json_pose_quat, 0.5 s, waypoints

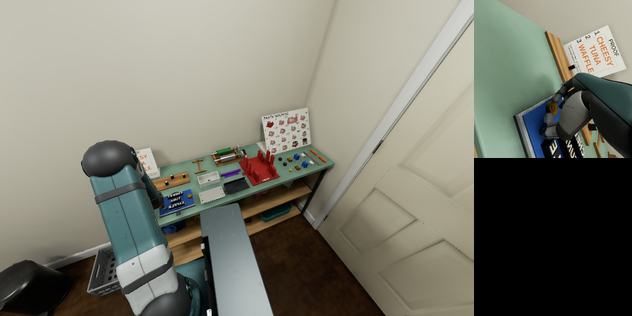R 192 -488 18, -21 -15 -97, 56 -83 1, 15, tips 17 25 107, 18 65 107, 7 44 74. Base. Head -105 41. Camera -82 92 797, -20 -73 -66, -97 26 0
{"arm": {"position": [0.192, -0.488, 0.018], "rotation": [0.040, 0.949, 0.288, -0.124], "gripper": 0.015, "thumb": [0.017, 0.025, 0.107], "index": [0.018, 0.065, 0.107], "middle": [0.007, 0.044, 0.074]}, "base": [0.000, 0.000, 0.000], "head": [-1.834, 0.721]}

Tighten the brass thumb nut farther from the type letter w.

{"arm": {"position": [0.191, -0.488, 0.017], "rotation": [0.037, 0.950, 0.286, -0.123], "gripper": 0.000, "thumb": [0.018, 0.039, 0.102], "index": [0.020, 0.052, 0.102], "middle": [0.007, 0.044, 0.071]}}
